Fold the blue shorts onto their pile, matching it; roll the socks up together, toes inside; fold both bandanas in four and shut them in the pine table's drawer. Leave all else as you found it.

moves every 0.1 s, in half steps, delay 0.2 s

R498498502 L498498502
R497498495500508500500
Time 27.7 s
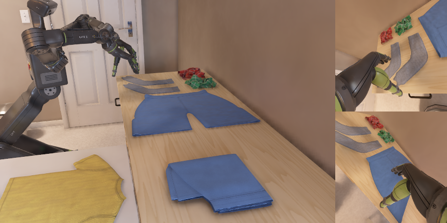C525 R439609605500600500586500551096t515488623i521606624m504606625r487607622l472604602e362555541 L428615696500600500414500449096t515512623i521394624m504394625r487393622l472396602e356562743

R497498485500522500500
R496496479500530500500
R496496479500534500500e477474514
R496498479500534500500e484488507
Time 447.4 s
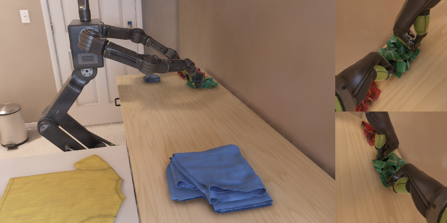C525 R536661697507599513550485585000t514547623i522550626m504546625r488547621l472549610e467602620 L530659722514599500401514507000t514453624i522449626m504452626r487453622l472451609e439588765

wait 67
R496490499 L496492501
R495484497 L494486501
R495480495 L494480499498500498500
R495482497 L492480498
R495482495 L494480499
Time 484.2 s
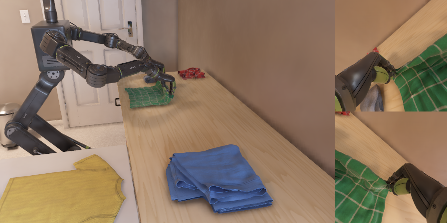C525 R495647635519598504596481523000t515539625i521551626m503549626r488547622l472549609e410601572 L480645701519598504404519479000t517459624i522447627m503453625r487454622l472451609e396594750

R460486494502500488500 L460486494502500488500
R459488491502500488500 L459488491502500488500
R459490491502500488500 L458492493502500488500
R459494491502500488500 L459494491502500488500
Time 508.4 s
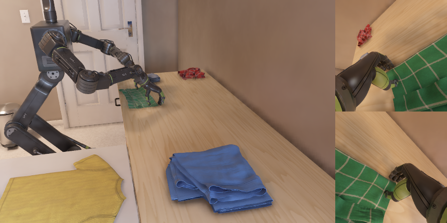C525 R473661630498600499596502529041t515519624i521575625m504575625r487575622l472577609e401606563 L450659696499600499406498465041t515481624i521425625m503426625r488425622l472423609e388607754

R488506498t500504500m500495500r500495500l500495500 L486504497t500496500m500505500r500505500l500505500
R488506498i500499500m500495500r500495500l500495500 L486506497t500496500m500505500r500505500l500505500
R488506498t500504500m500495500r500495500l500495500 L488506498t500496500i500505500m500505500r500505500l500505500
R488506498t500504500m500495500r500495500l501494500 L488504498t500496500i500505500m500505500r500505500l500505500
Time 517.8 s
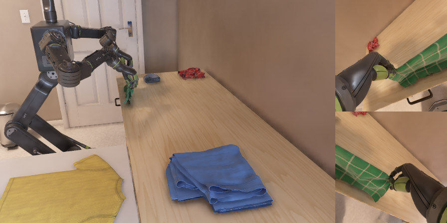C525 R443634624504600501598496521000t522561617i520573625m504540621r487556622l472558610e388592546 L429631692504600501402504479000t517458626i522444627m505449627r487453622l472451609e392585762

R522516504498502508500 L519520506498500508500
R522518504498500508500 L519520506496500507500
R519518506498500508500 L519520506496500509500
R517518506498500510500 L521520508498500510500
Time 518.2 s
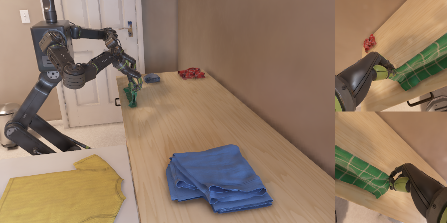C525 R447639625498600499598502521000t522561617i520573625m504540621r487556622l472558610e392595549 L434636693498600500402498479000t517458626i522444627m505449627r487453622l472451609e391587762

R515518505498500510500e517506516 L521520508498500510500
R516518503496500507500e517504516 L521520506498500508500
R516516503496500507500 L521520506498500508500
R514516503498500508500 L521520506498500508500
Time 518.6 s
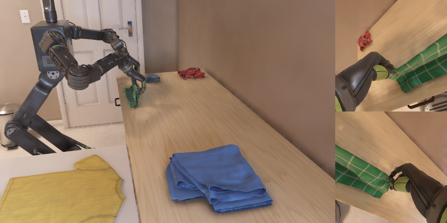C525 R451643626490600498597510521000t522561617i520573625m504540621r487556622l472558610e395598553 L438641694490600498403490479000t517458626i522444627m505448627r487453622l472451609e391589762

R513516505498500508500 L521520508496500509500
R515518505498500510500 L521520508496500509500
R515516505498502510500 L521518506498500508500
R516516503498502510500 L521518506498500508500
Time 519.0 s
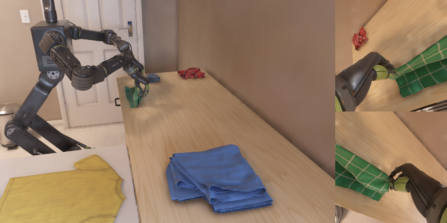C525 R455648626483598496596517521000t522561617i520573625m504540621r487556622l472558610e399600557 L444646695483598496404482479000t517458626i522444627m505448627r487453622l472451609e391591760

R516518503498500510500 L521520506498500510500
R514518503498500510500 L521520508498500512500
R513518505498500512500 L521520506498500512500
R515518505498500512500 L521520506498500510500
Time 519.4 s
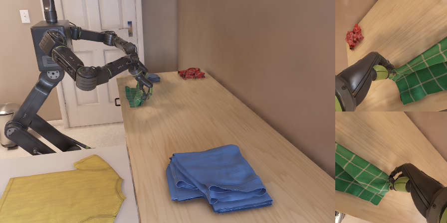C525 R458652627476597495595524520000t522561617i520573625m504540621r487556622l472558610e401601560 L448650696476597495405476480000t517458626i522444627m505448627r487453622l472451609e393592758

R517516506498500512500 L521520508498500510500
R516516503496500511500 L521518508498500512500
R514516503496500511500 L521516506498500512500t503458478
R507510504 L511510504
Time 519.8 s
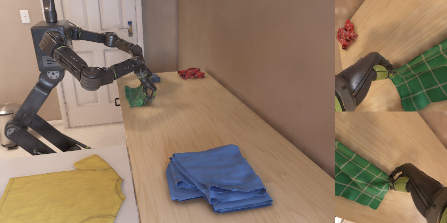C525 R461656628467594493592533520000t522561617i520573625m504540621r487556622l472558610e405603565 L453655697468594493408467480000t517458626i522444627m505448627r487453622l472451609e394594754

R502500502 L502502502498500502500
L497498504
hold
hold
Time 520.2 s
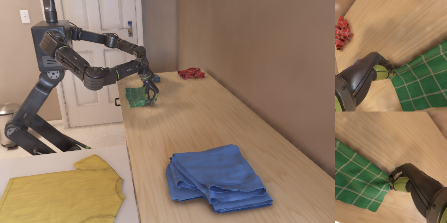C525 R463658628464593492591537520000t522561617i520573625m504540621r487556622l472558610e407604569 L455657697463593492409462481000t517458626i522444627m505448627r487453622l472451609e395594751

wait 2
R504496501502500498500t497510493i500486497m500501500r500502500l500502500 L502498500502498498500t502463482i498521491m500511494r500498500l499498500
R510494502t495490503i501492499m499514504r500509500l500509501 L504498501503498496500t500487494i499502498m499497497r499489501l498490501
R510494502501502496500t494469507i501500500m498527505r500513500l500513501 L504498501503500495500t498515499i501487499m499486498r499478502l499478501
R507496504501502494500t494463507i501504500m498532504r500517500l499515500 L504498503501500494500t498523500i501483499m499480500r500478500l500476500
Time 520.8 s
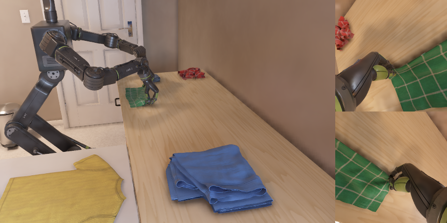C525 R463658628464593492591537520000t522561617i520573625m504540621r487556622l472558610e407604569 L456657698464593492409463480000t517457626i520444627m505448627r487452622l472451609e396595751

R505498503501500494500t495461504m501523501l501509499 L504496503501500494500t497529499i501482498m499483499r501486499
R505496503501500494500t498479500m502513499r500508500l501508499 L504494503501500494500t499518499i501490499m500487500r501492498l501491499
R507496504501500494500t499491500m501505499 L504494503501500494500t499507499i501495499r500494499l501495499
R505498503501500494500t500499500m500502500 L505496503501500494500i501500500
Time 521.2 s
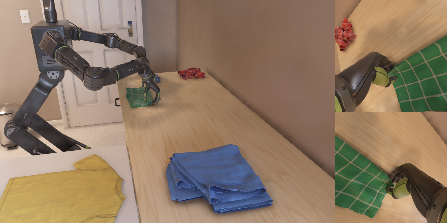C525 R466658628467594493592533520039t515521624i521576625m503574626r487575622l472575610e407604569 L457657698468595494408467479037t516479624i520425625m504429625r487429622l471425610e396594751

R505498503501500494500 L505496503501500494500i500501500m500499500
R505496503501500494500t500501500 L504494501
R507496504501500494500 L504494501501500496500
R505496503 L504494503501500494500
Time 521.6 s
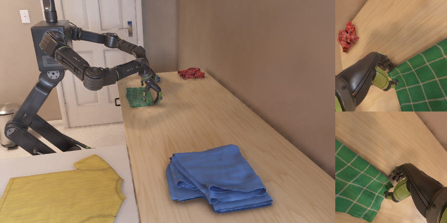C525 R468658629471595494593530520046t515516624i521576625m504577625r487577622l473579609e407604569 L459656698471596495407471479044t515483624i521423625m504423625r487424621l472421609e396594751

R505496503501500496500 L504496503501500494500
R505496503501500494500 L505496503499500494500
R505496503501500494500 L505494503499500494500
R505494503499500494500 L504492503501500494500
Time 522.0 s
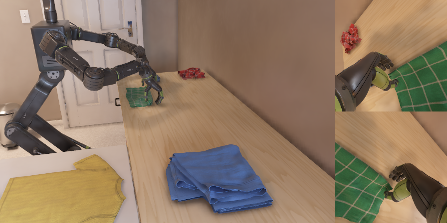C525 R470657629474596495594527520045t515517624i521576625m504577625r487577622l473579609e407604569 L460655698475597495406474479044t515483624i521424625m504424625r487423621l472421609e396594751

R505488503 L504486503
R505482503 L504482503
R505476503 L506478501
R504476503 L506476501
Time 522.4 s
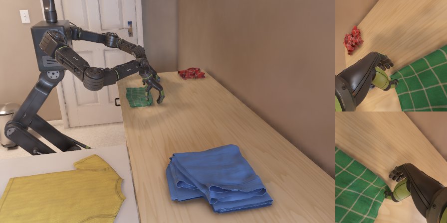C525 R471657630478597495595523520045t515517624i521576625m504577625r487577622l473579609e407604569 L462654699478597496405478479044t515483624i521424625m504424625r487423621l472421609e395594752

R504476503 L505476503
R504478503 L504478503
R502486502 L500486502
hold
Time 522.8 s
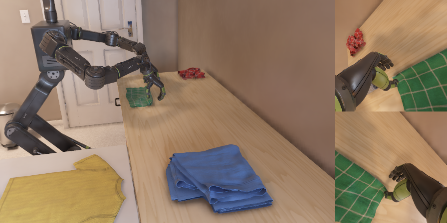C525 R473652630478597495595523520045t515517624i521576625m504577625r487577622l473579609e409603570 L463650699478597496405478479044t515483624i521424625m504424625r487423621l472421609e396591751

hold
hold
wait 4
R505486515503490495500t500512500i500489500m500488500r500487500l500489500 L511490504501508496500t500488500i500511500m500512500r500512500l500513500
R514476530504480491500 L523484509500516492500
